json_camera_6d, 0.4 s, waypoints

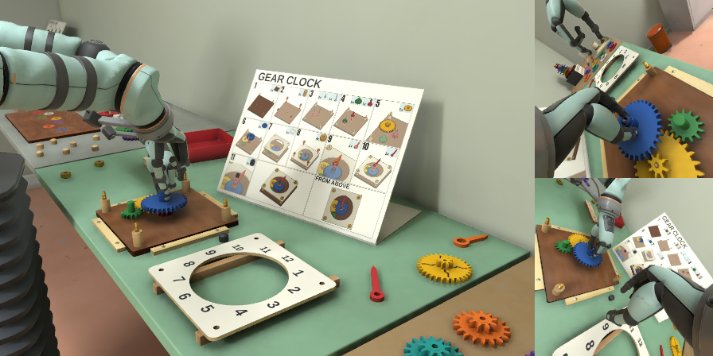R -161 3 873, 2 93 36, 41 -34 85, 24, tips 13 14 105, 13 64 106, 5 36 62. L -212 33 1057, 3 94 34, -60 -25 76, 8, tips 13 -23 104, 13 -51 106, 6 -38 53. Base. Camera 461, -2 -93 -36
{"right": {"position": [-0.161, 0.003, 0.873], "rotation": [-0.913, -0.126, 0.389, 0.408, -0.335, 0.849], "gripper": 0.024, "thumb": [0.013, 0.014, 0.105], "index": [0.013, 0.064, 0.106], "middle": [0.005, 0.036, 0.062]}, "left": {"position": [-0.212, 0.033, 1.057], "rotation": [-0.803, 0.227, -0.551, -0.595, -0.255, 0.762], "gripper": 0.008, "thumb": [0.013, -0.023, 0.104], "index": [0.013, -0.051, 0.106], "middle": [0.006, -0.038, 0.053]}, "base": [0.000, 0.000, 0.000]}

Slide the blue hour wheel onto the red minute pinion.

{"right": {"position": [-0.161, 0.003, 0.873], "rotation": [-0.908, -0.135, 0.397, 0.419, -0.339, 0.842], "gripper": 0.024, "thumb": [0.013, 0.014, 0.105], "index": [0.013, 0.064, 0.105], "middle": [0.005, 0.036, 0.062]}, "left": {"position": [-0.211, 0.035, 1.058], "rotation": [-0.803, 0.227, -0.552, -0.596, -0.254, 0.762], "gripper": 0.000, "thumb": [0.015, -0.032, 0.102], "index": [0.014, -0.042, 0.103], "middle": [0.006, -0.038, 0.053]}, "base": [0.000, 0.000, -0.001]}
